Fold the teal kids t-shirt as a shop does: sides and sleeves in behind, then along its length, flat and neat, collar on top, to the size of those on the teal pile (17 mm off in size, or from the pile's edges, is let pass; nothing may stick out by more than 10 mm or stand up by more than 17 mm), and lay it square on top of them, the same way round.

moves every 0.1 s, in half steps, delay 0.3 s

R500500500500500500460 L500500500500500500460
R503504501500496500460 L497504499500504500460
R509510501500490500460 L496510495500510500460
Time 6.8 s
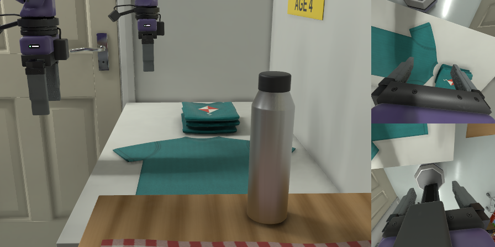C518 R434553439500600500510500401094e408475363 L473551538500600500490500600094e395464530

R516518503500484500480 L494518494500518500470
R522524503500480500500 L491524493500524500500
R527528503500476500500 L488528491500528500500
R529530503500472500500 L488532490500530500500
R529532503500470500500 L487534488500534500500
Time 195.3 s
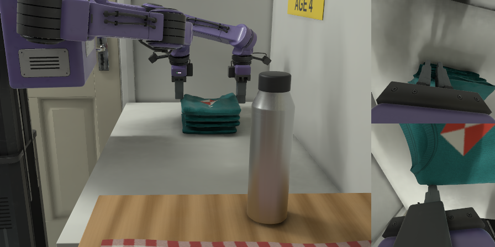C518 R493589602499597526501526403000e487522505 L546592601500600500500500400016e469522632

L498498501
hold
hold
hold
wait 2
R503500501
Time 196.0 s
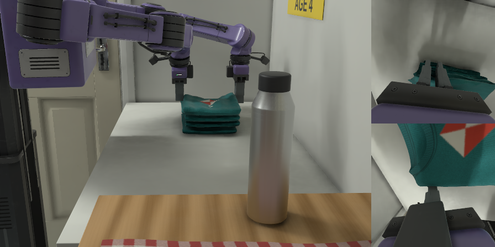C518 R493590602499597526501526403000e487524505 L545592601500600500500500400016e468521633

R503502501
R504504501
R504504501
R506502500
R508502499
R508500499
R508500499
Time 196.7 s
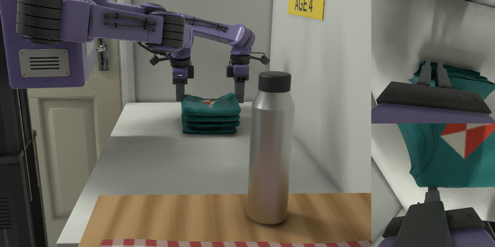C518 R494591602499597526501526403000e486524506 L545592601500600500500500400016e468521633

R508500499
R508502499
R509502501
hold
hold
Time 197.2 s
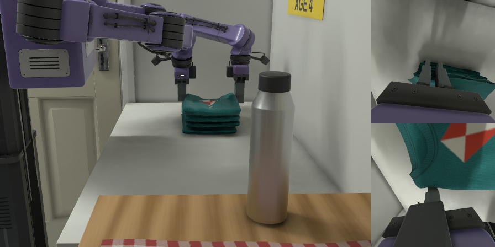C518 R495591602499597526501526403000e486524506 L545592601500600500500500400016e468521633

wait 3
R502496499499502498500
R499492498
R497488499
R491488499
R485488499 L504500499
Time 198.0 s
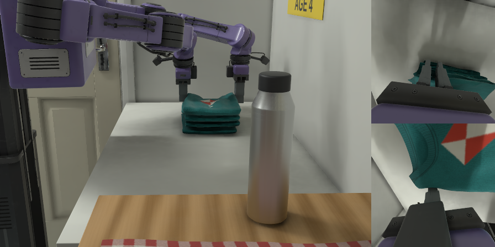C518 R496591602499597526501526403000e486524506 L545592601500600500500500400016e468521633

R476488498 L508498499
R471488496e507494489 L515492499
R468484493e509494488 L521484499
R467476484 L521472494
R468466477 L521460488
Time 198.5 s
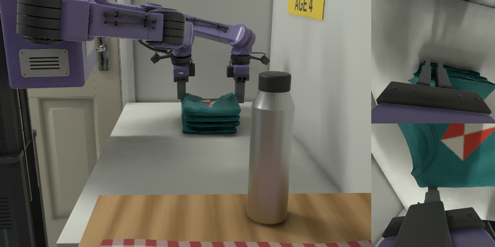C518 R494588602501597526500526403000e487522505 L545592601500600500500500400016e469522632

R473460467 L515448482
R479456461 L510440475
R485458459 L504440471
R491464463e519480465 L503444471e506480494
R497476474 L499462479
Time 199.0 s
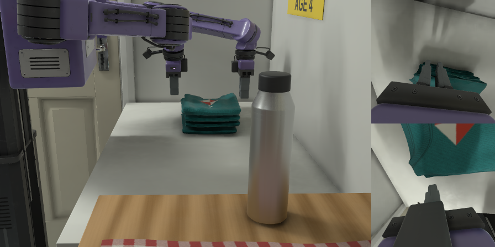C518 R488584599501597526500526403000e490519502 L549587600500600500500500400016e471519629

hold
hold
hold
L500500500
hold
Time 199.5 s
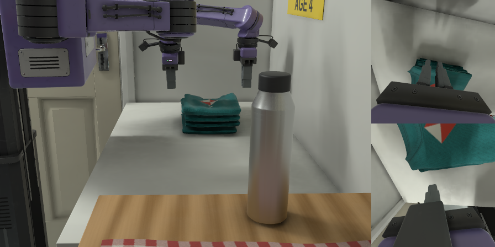C518 R486577593501597526500526403000e494515495 L550577595501600500500500400016e473515628

R501500504502500499500
R508502510504500501500
R516506520506500500500
R524508525511500500500
R529510532513500500500
R532510535513500500500
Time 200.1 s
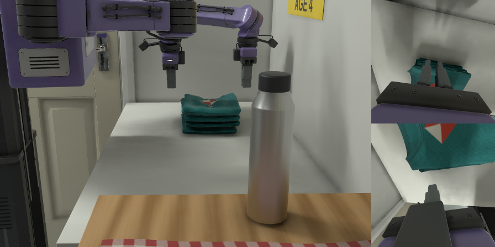C518 R487577593501596526500526404000e493515495 L550577595500600500500500400016e473515628

R533510539513498500500
R534510541515498499500e489528517
R536512540515500501500e488532515
R536512540515500501500
R535510538515500501500
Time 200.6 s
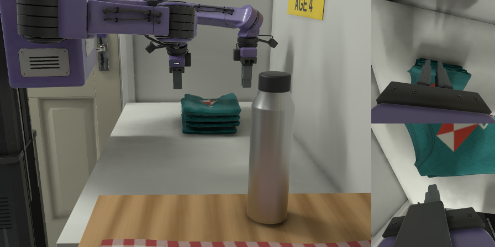C518 R492579599500594533500533406000e492518498 L550577595500600500500500400016e473515628

R532510537515500499500
R529510534513500500500
R525508529510500499500
R521506522508500499500
hold
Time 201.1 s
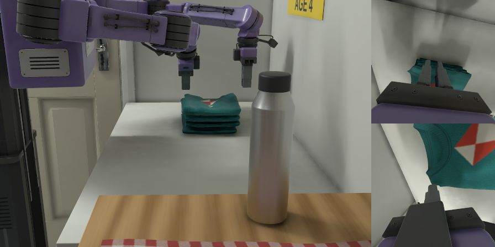C518 R499581607499591542501542409000e490523501 L550577595500600500500500400016e473516628

hold
hold
hold
hold
R500504500
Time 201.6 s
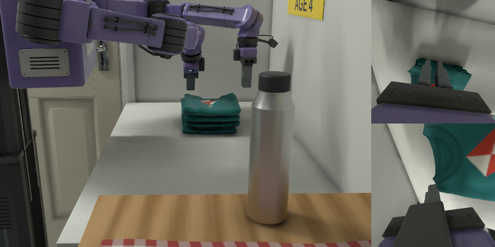C518 R503582611500588547501547412000e487525504 L550577595500600500500500400016e473516628

R499508498
R499514498
R499514498501502502500
R499516498
R499516498
R500516500500500500500
R500516500
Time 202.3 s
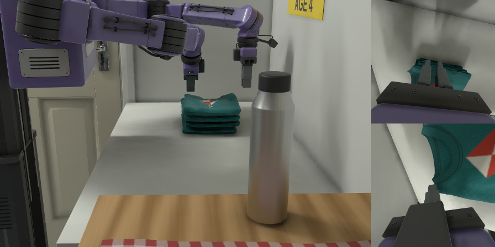C518 R503584611500588547501547412000e487526503 L550577595500600500500500400016e473516628

R500514500e496514501
R500514500
R500514500
R500512500
R500512500
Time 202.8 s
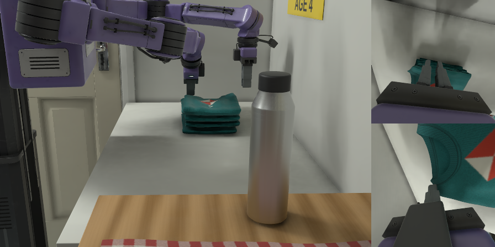C518 R503587611500588547500547412000e487527504 L550577595500600500500500400016e473516628

R500510500
R499510498
R499508498
R500506500
R500506500
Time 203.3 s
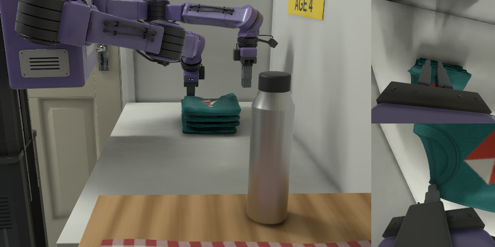C518 R503590611499588547500547412000e486529504 L550577595500600500500500400016e473516628

R500500500
hold
hold
hold
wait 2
R497500499
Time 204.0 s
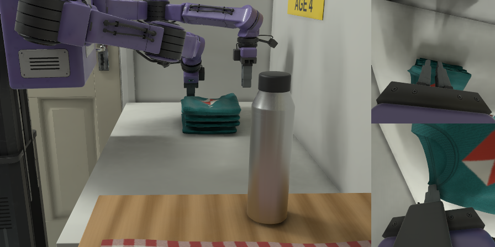C518 R503590611500588547500547412000e486529504 L550577595500600500500500400016e473516628

R496500499
R494500500
R494500500
R492500501
hold
R494502500
R494502500
hold
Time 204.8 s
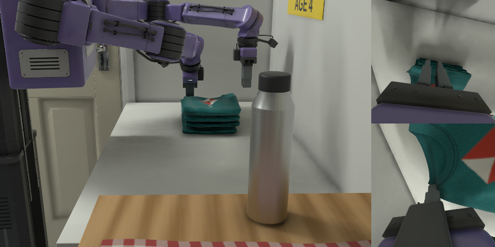C518 R502590611500588547500547412000e486529504 L550577595500600500500500400016e473516628

hold
hold
hold
R499496498
R499492498
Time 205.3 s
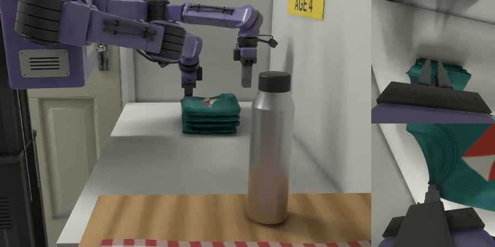C518 R501590611500588547500547412000e486529504 L550577595500600500500500400016e473516628

R500484500
R500480500
R500472500499500498500
R497466497499500498510
R491458480493500498506
R482454462489500500505e523470475
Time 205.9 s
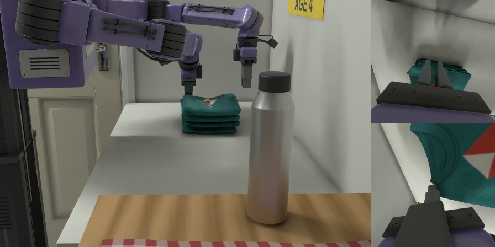C518 R501588611499588547500547412000e487528503 L550577595500600500500500400016e473516628

R475458447483500500500e525466468
R472466440481500500505e523472464
R470476439481500500500e521472469
R471480438481500500500
R470482439481500500500
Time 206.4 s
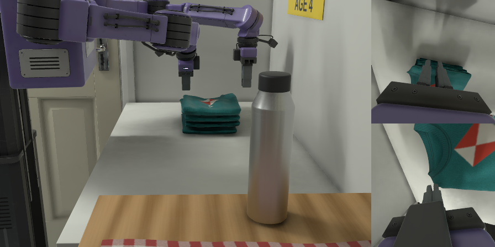C518 R498580606501591542501542409008e490523500 L550577595500600500500500400016e473516628

R469482437479500501504
R469482437479500501500
R470484441479500501500
R480490456e507480485
R489494474
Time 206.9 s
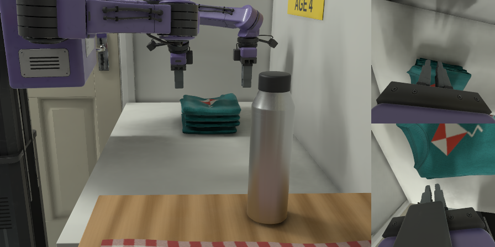C518 R492576594501595530500530405012e494516494 L550577595500600500500500400016e473516628

hold
hold
hold
R504502488496498499500
R509506478494498500500
